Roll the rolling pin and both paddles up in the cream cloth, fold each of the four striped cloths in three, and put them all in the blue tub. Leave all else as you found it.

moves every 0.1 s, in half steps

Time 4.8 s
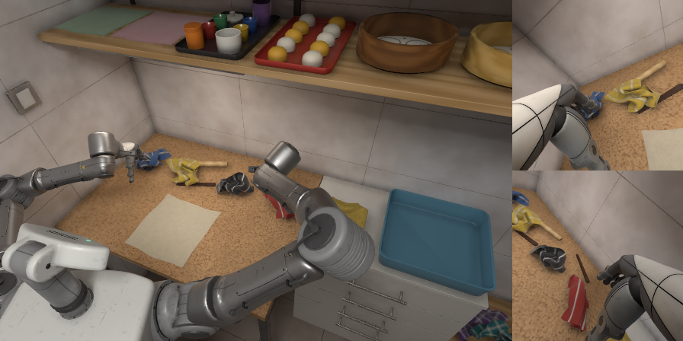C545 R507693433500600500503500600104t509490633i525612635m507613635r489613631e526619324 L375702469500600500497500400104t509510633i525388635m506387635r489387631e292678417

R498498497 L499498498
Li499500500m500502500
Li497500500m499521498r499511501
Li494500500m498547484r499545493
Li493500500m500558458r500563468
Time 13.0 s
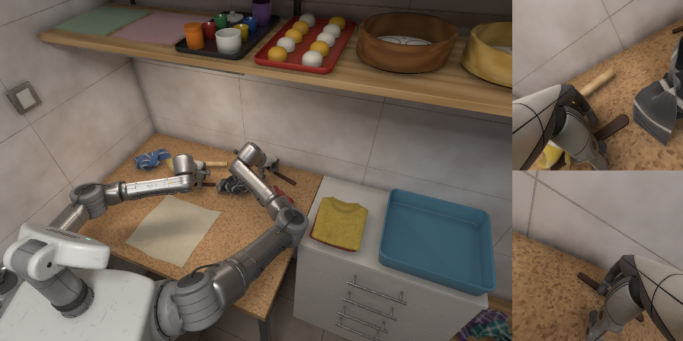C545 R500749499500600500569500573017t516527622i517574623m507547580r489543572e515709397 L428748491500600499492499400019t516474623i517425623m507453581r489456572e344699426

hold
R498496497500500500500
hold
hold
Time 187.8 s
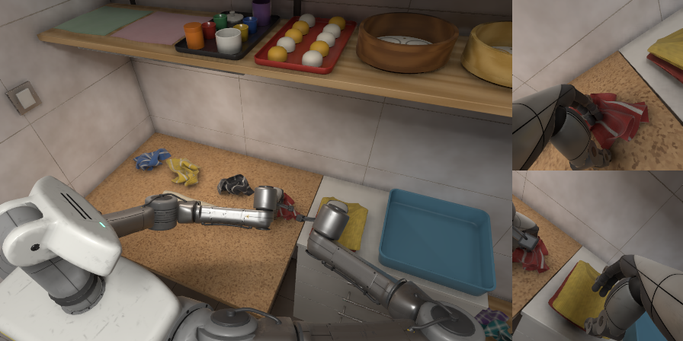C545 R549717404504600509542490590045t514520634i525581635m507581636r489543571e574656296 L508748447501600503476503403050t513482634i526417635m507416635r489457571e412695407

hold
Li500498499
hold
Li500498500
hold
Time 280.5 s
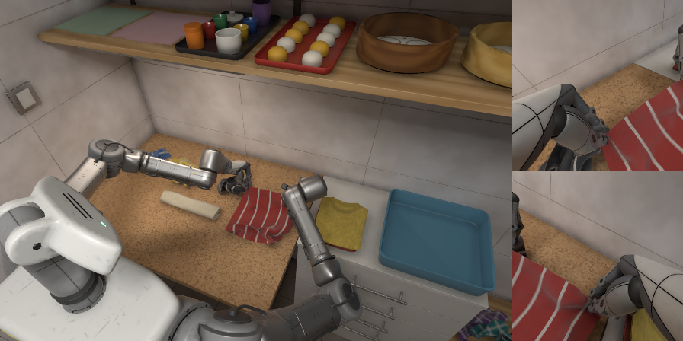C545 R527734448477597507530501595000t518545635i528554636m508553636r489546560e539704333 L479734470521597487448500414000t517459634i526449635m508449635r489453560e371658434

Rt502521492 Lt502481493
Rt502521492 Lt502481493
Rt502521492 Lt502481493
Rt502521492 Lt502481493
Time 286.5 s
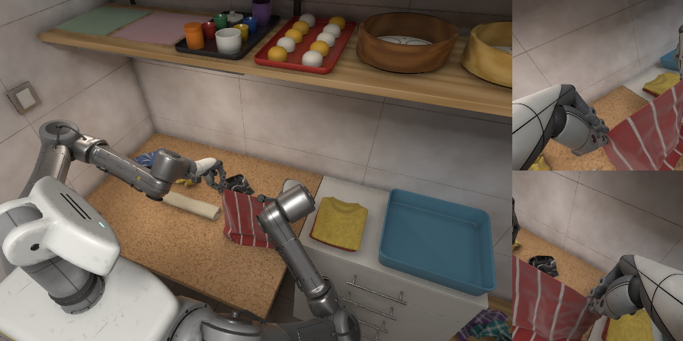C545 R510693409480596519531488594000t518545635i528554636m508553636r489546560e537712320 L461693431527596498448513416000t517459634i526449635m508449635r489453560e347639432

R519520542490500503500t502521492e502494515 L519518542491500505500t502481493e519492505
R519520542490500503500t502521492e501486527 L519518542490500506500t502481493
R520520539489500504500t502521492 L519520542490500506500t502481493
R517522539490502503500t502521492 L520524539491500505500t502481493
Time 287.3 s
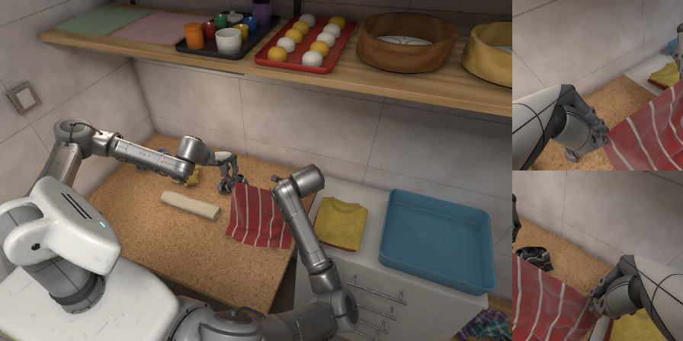C545 R518704427475597504531504595000t518545635i528554636m508553636r489546560e537707330 L469704449519597484447496415000t517459634i526449635m508449635r489453560e356639434

R517530534498500501500t502521492 L515530535t502481493e528510505
R516530532498500501500t502521492 L517530534498500501500t502481493e530512504
R514530533t502521492 L514530533t502481493
R514532533t502521492 L513532532t502481493
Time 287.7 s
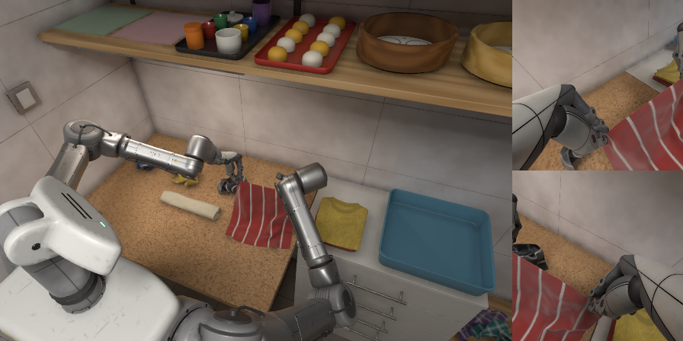C545 R521710433474597502530506595000t518545635i528554636m508553636r489546560e536706332 L472710456518597482447494415000t517459634i526449635m508449635r489453560e361641435

R514532533t502521492 L514532533t502481493
R513534532t502521492 L516534532t502481493
R515534531t502521492 L515534531t502481493
R514534529t502521492 L514534529t502481493
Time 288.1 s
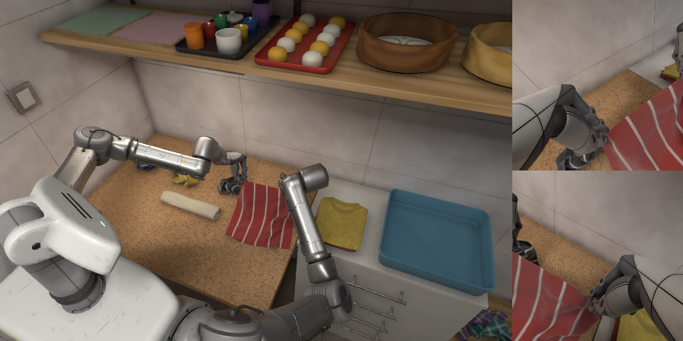C545 R525719441474597502530506595000t518545635i528554636m508553636r489546560e535706335 L476719464518597482447494415000t517459634i526449635m508449635r489453560e366646435

R514534529t502521492 L512534530t502481493
R513536527503502498500t502521492 L511536528503498498500t502481493
R513536527505502497500t502521492 L510538526505498497500t502481493e526532497
R509536525505500497500t502521492 L511536524505500497500t502481493e526528497
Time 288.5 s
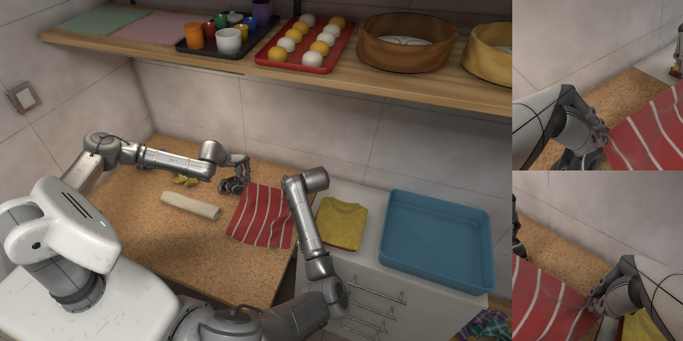C545 R528727447475597504531504595000t518545635i528554636m508553636r489546560e533706337 L479726470519597484447497415000t517459634i526449635m508449635r489453560e371652435

R510532522506500499500t502521492 L510532522505500497500t502481493
R509528516506500499500t502521492 L507528517505500497500t502481493
R507522512t502521492 L505522513t502481493
R501514506t502521492 L504512507503500498500t502481493
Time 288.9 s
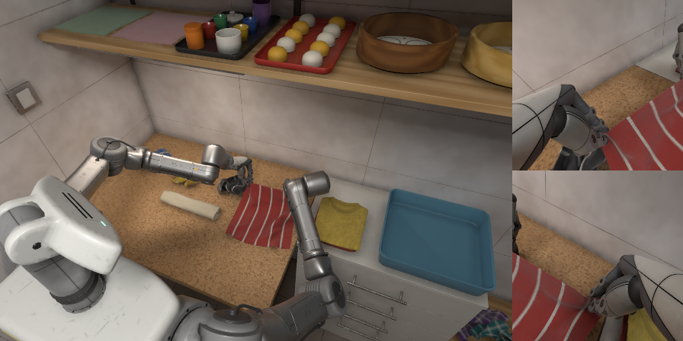C545 R530733451476597507531501595000t518545635i528554636m508553636r489546560e531707338 L480732474520597486447499415000t517459634i526449635m508449635r489453560e374657434

Rt502521492 L501504502t502481493
R499498498502502499500t502521492 Lt502481493
Rt502521492 Lt502481493
Rt502521492 Lt502481493
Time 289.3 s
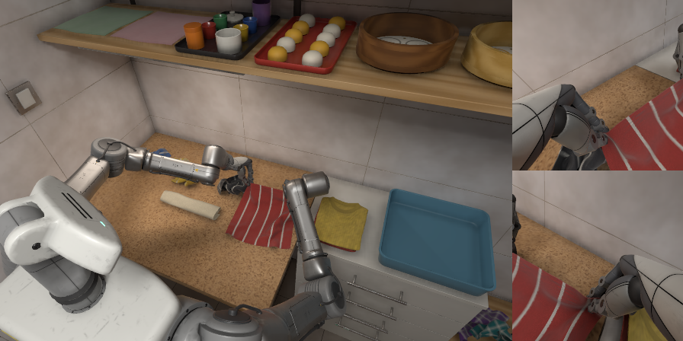C545 R530733451476597507531500595000t518545635i528554636m508553636r489546560e531707338 L481733474521597487447500415000t517459634i526449635m508449635r489453560e374658434

R499498498t502521492 Lt502481493
Rt502521492 Lt502481493
Rt502521492 Lt502481493
R496498493502498499500t502521492 L496498493502500499500t502481493
R492498486506498499500t502521492 L491498484505500497500t502481493
R490498478511500496500t502521492 L486498476510500494500t502481493
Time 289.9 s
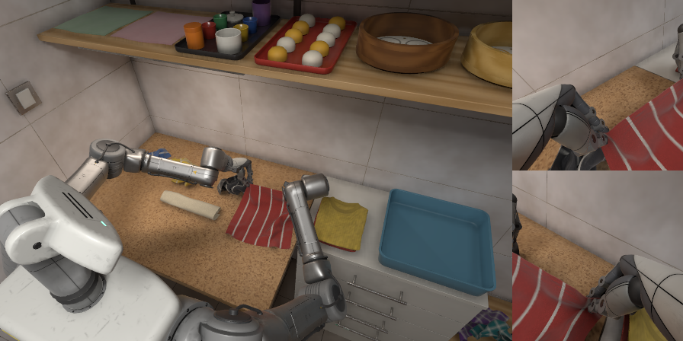C545 R529733451477597509530498595000t518545635i528554636m508553636r489546560e531708336 L480733473522597489447502415000t517459634i526449635m508449635r489453560e372659434

R488498470515500494500t502521492 L484498468513498490500t502481493
R483498466518500495500t502521492 L482502460513498490500t502481493
R483500461518498495500t502521492 L478504457515500489500t502481493e463542487
R483504461518498495500t502521492 L480506456516500491500t502481493
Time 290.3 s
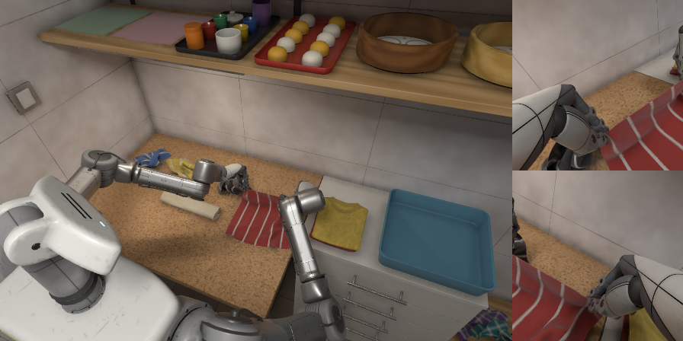C545 R526733444481596522530484594000t518545635i528554636m508553636r489546560e529715326 L476733466529596500449516416000t517459634i526449635m508449635r489453560e363667432

R483512461518500495500t502521492 L480514456515500489500t502481493
R483520461516500496500t502521492 L481520458515500489500t502481493
R484526463514500497500t502521492 L482526460513500490500t502481493
R483528466514500497500t502521492 L483528461512500493500t502481493
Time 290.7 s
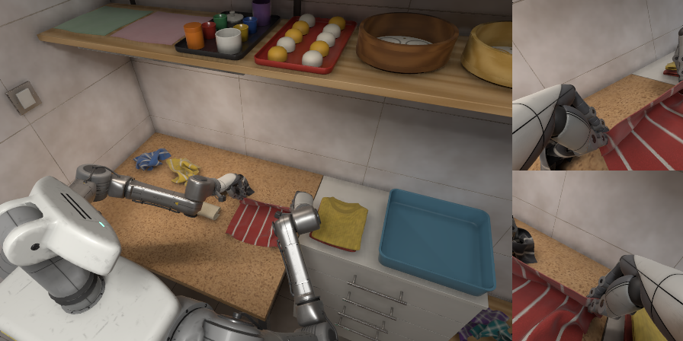C545 R523737437484593532529473592000t517545635i528554636m508553636r489546560e525723314 L473737458535593510450527417000t517459634i526449635m508449635r489453560e356678427

R484530468513500495500t502521492 L484530463513500495500t502481493
R485528469509502492500t502521492 L486528467512500498500t502481493e487542477
R487526473508502491500t502521492 L488528470511500499500t502481493e494534481
R490524478507502492500t502521492 L492524477509498500500t502481493e498528485
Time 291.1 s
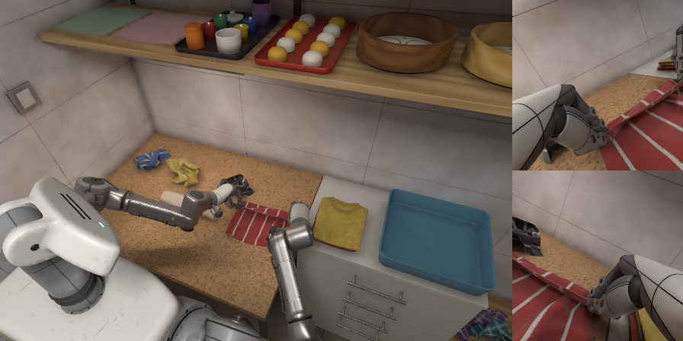C545 R520743431490591539528465589000t517545635i528554636m508553636r489546560e519729305 L470743452536591517451535420000t517460635i525449635m508449635r489453560e353686422

R493520483504502495500t502521492 L492520482507498501500t502481493e501524486
R497512490502500496500t502521492 L496512489505500502500t502481493e502516492
R498504497t502521492 L499506494503500501500t502481493e502506496
Rt502521492 Lt502481493
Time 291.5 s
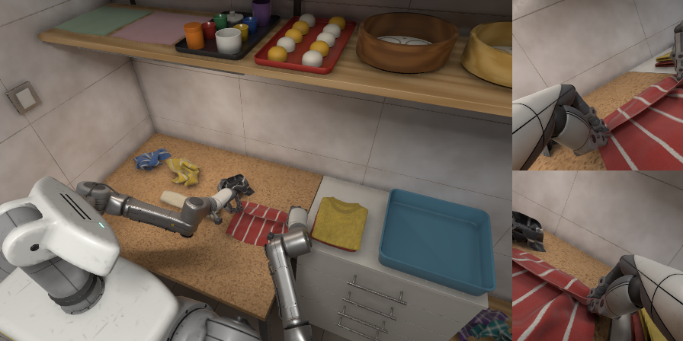C545 R520745430492591541528463589000t517545635i528554636m508553636r489546560e516730301 L469745450536591520452537421000t517460635i525449635m508449635r489453560e352690420

R499498498t502521492 Lt502481493
Rt502521492 Lt502481493
Rt502521492 Lt502481493
Rt502521492 Lt502481493
Rt502517493i496493497m498494496r500500501 L499496498t501484495i498505498m498504497r500501501
R498496497t500502497i499504500m499506499r500498505 L498496497t500497498i500493501m499493500r500502505
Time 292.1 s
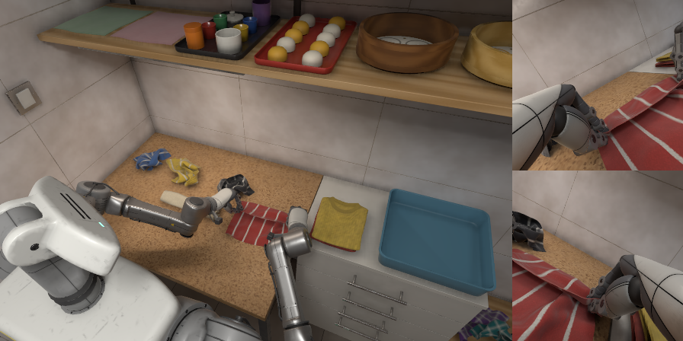C545 R520745430492591541528463589000t517545635i527555636m507553635r489546561e516730301 L469745450536591520452537421000t517460635i525448635m507448635r489454561e352690420

Rt498487499i499516500m500518500r500498508 Lt498510499i502481501m501480501r500500507
R499496494t497482499i500517500m500519500r500500507 L497496495t498514500i501479502m500479501r500502509
Rt497481500i500518499m500517500r500499506 Lt498514500i500482499m499483500
R500496496t498491500i499508499m500507500 L497496495m499493500
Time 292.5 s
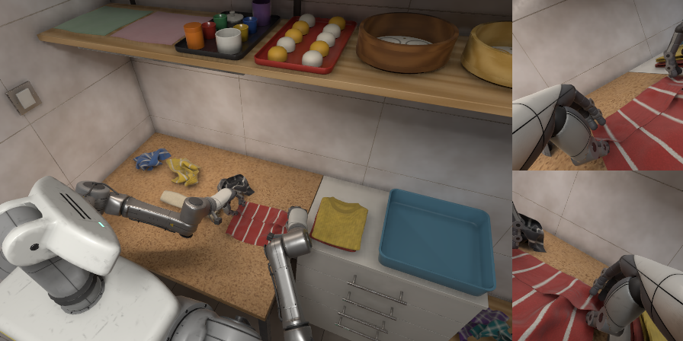C545 R520745429492591541528463589031t515527634i527574635m507574635r489544570e516730301 L469745450536591520452537421030t515472634i526427636m507426635r489456571e352690420

R498496497i499503500 Lt500502500i499497499
R497496495 L498496497
L500496496
hold
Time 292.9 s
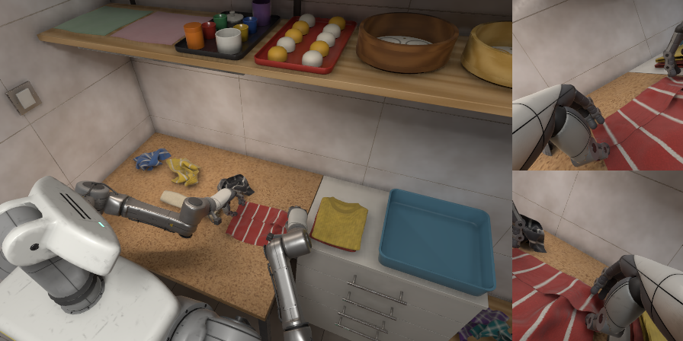C545 R519745429492591541528463589033t515526634i526575636m507575635r489543571e516730301 L469745449536591520452537421032t515473634i525425636m507425636r489456571e352690420

hold
L499498498
hold
R498496492t499497500i500504500m500504500 L496496493t499503500i500497500m500497500
R494494485498500501500t499493500i500507500m500507500 L492494486498500501500t499507500i500493500m500493500
R489490476495500503500t499493500i500508500m500508500 L488490479497500502500t499508500i500492500m500492500
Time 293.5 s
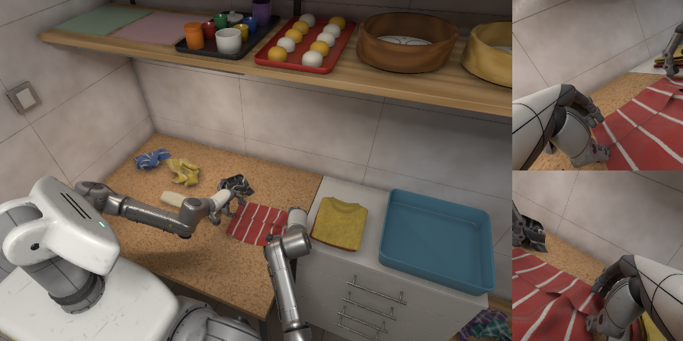C545 R519744427491591540528464589042t514522634i526580636m507580635r489543571e516731300 L468744447535591520451536420041t514478634i525421636m507420636r489456571e351690420

R486486471492498502500t499495500i500505500m500505500 L486488471493500504500
R487482468489498501500 L487482466491498508500
R488476470484498500500 L488476463491496512500e509470520
R487472473478498498500 L492472461489496518500
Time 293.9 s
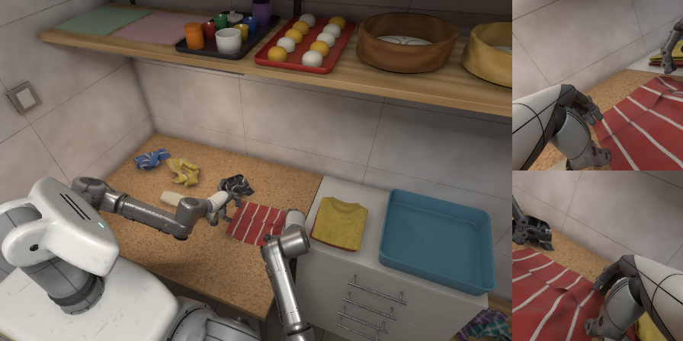C545 R516740420491595531527472592049t513519634i526583636m507583635r489543571e519730298 L465740440530594515451528418049t513482634i525417636m507417636r489456571e350686421

R486470476474498494500 L495470459488496523500
R486476476473498492500 L496478456487496526500
R485486474473496492500 L496488456487496526500
R485500474474496491500 L494500457486498524500
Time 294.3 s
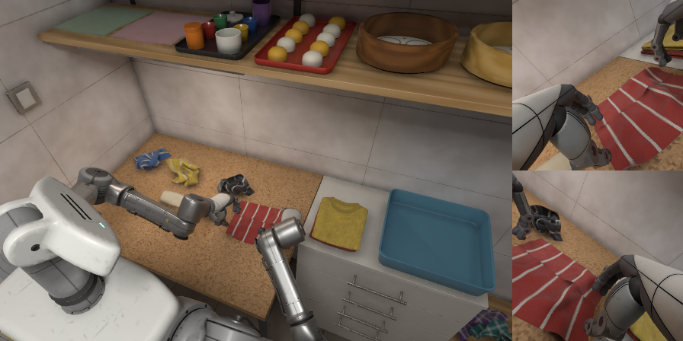C545 R513737415495599513524489596049t513519634i526583636m507583635r489543571e524727304 L463737432513599506450512414049t513482634i525417636m507416636r489456571e356680426

R484510477477496492500 L496508461488498523500
R486512480481496495500 L497512467490500519500e537488509
R487512482484496495500 L499512473493500516500
R491510489489498497500 L499510482496500509500
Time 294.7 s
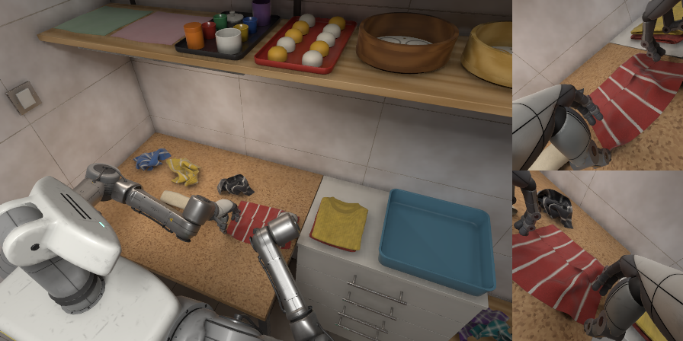C545 R511740410499600500522500598049t513519634i526583636m507583635r489543571e525725307 L462740425500600500449500414049t513482634i525417636m507416636r489456571e363678427

R494504494 L498504492
hold
hold
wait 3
L502498499
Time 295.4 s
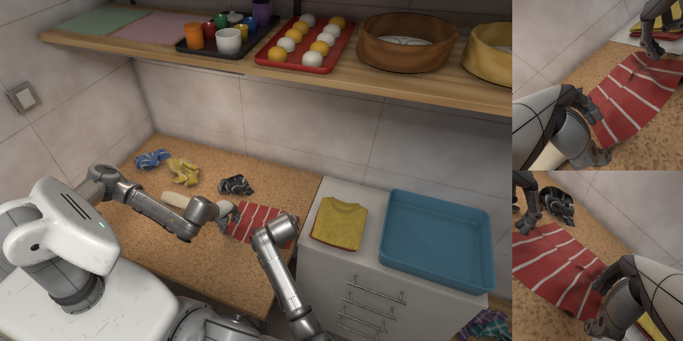C545 R511740410499600499522501598049t513519634i526583636m507583635r489543571e525725307 L462741425500600500450500414049t513482634i525417636m507416636r489456571e364678427

hold
hold
L499500498
R499502498 L499504498
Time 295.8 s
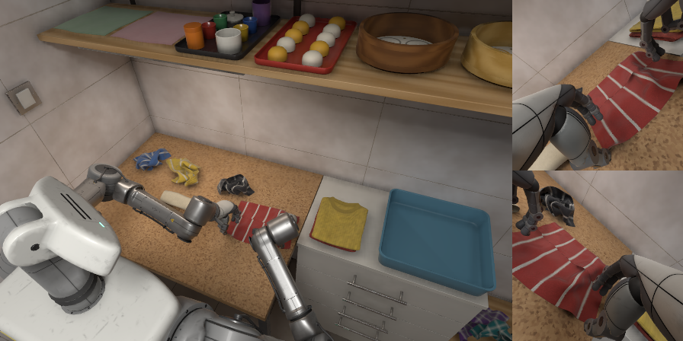C545 R511740410499600499522501598049t513519634i526583636m507583635r489543571e525725307 L462741425500600500450500414049t513482634i525417636m507416636r489456571e364678427

R499508498 L499508498
R499516498 L497514499
R499522498499498498500 L497520499
R499524498 L497524499498500501500
